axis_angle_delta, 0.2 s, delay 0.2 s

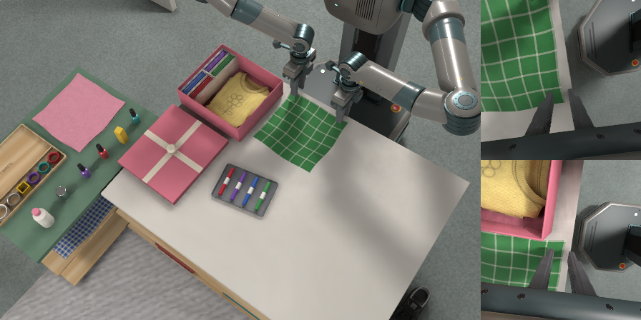R 416 -36 35, 5 -1 -100, -100 3 -5, 30. L 422 151 30, 5 -1 -100, -100 3 -5, 30. Base. Camera 1302 512 1527, -32 -33 -89, -59 80 -8

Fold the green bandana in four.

right position: 0.0 -0.1 -0.7; rotation: 0.63 -0.74 0.24 0.1
left position: 0.0 -0.1 -0.3
base: 0.0 0.0 0.0
